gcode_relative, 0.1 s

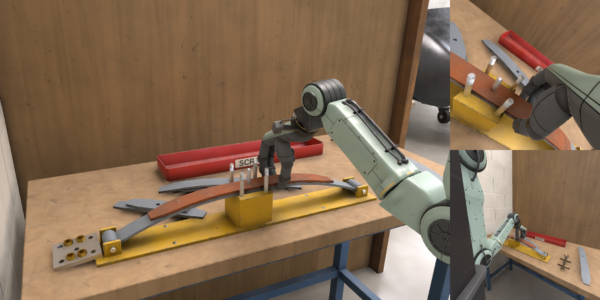R 497 -160 101, 3 2 -100, 85 -52 2, 39, tips 20 27 148, 30 85 150, 8 85 150, -13 49 72. Base. Camera 85 653 516, 53 -77 -35, -82 -57 0

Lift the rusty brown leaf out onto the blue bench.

G91 G1 X0.0 Y0.1 Z1.6 A-0.2 B0.2 C0.0 S23.8
M100 (ring) -0.5 0.1 -1.0
